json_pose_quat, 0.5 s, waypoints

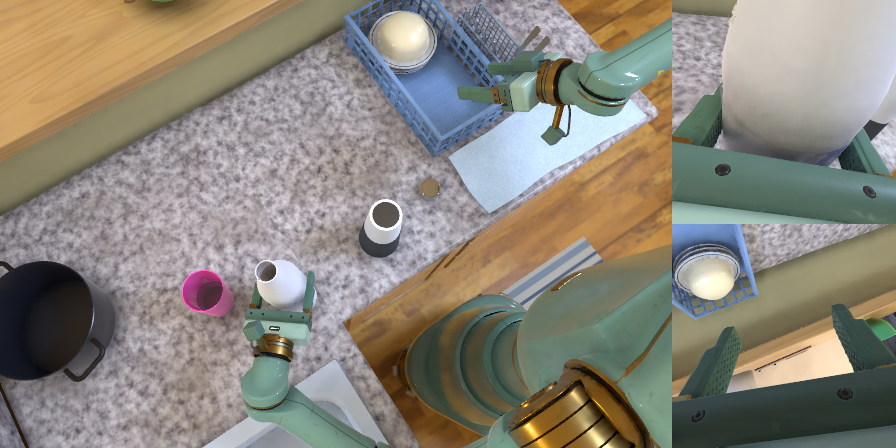R 501 -43 326, 70 29 -65, -18 95 24, 79. L 426 407 156, 75 -62 -23, -61 -78 11, 79. Camera 224 428 1110, 24 -15 -96, -54 -84 0
{"right": {"position": [0.501, -0.043, 0.326], "rotation": [0.392, -0.037, 0.907, 0.147], "gripper": 0.079}, "left": {"position": [0.426, 0.407, 0.156], "rotation": [0.241, 0.752, -0.225, 0.571], "gripper": 0.079}}

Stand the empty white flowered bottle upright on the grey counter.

{"right": {"position": [0.501, -0.044, 0.327], "rotation": [0.387, -0.038, 0.910, 0.146]}, "left": {"position": [0.422, 0.407, 0.130], "rotation": [0.209, 0.750, -0.259, 0.572], "gripper": 0.069}}
